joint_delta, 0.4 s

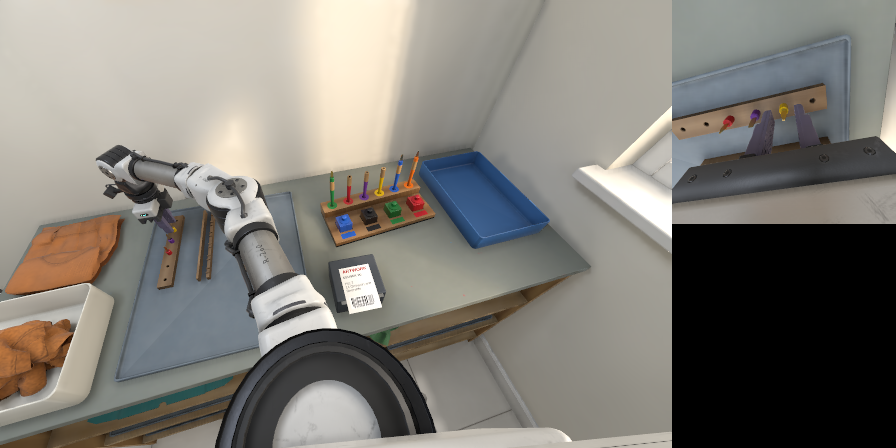R joints -18 85 -91 46 87 -85 -34, 758 452 870, 1 0 -100, 99 15 1, 28. Torso joints 680. Base. Camera 246 -6 1465, 62 -5 -78, -7 -100 0

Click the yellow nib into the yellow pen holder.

R495484499489490513495472
